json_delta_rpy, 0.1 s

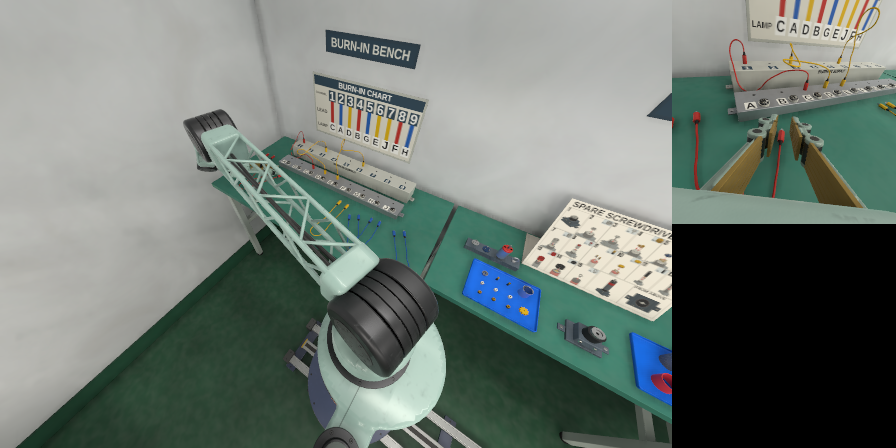R 891 -513 859, -40 -79 -47, -89 45 0, 26. Base. Camera 23 147 1648, 36 -52 -78, -82 -57 0

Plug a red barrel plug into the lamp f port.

{"arm": {"position": {"x": -0.2, "y": -0.6, "z": -7.7}}}
